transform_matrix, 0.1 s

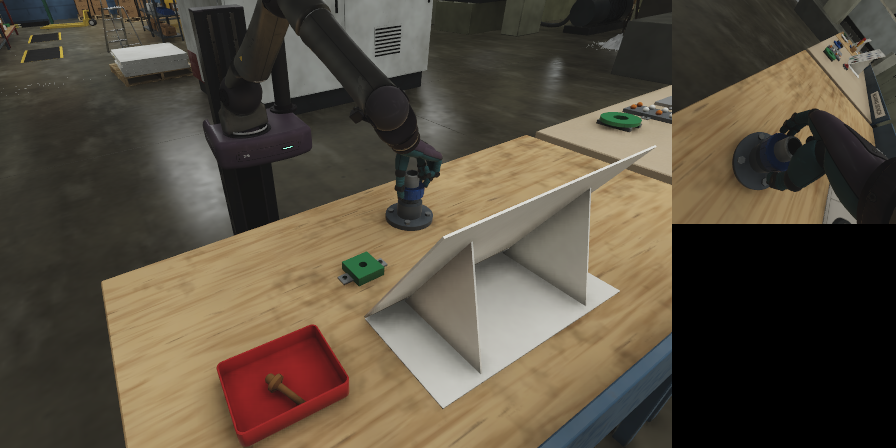R 544 253 943, 1 0 -100, -32 95 -1, 65, tips 14 7 124, 24 86 125, 7 87 125, -10 40 66, -22 40 59. Base. Camera 1182 -214 1374, -76 33 -56, 42 91 -4
matrix: -0.948 -0.318 0.012 0.544 -0.318 0.948 -0.003 0.253 -0.011 -0.006 -1.000 0.943; gripper: 0.065; thumb: 0.014 0.007 0.124; index: 0.024 0.086 0.125; middle: 0.007 0.087 0.125; ring: -0.010 0.040 0.066; little: -0.022 0.040 0.059
base: 0.000 0.000 0.000

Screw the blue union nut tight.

matrix: -0.622 -0.783 0.000 0.543 -0.783 0.622 -0.003 0.251 0.002 -0.002 -1.000 0.942; thumb: 0.015 0.007 0.124; middle: 0.007 0.086 0.125
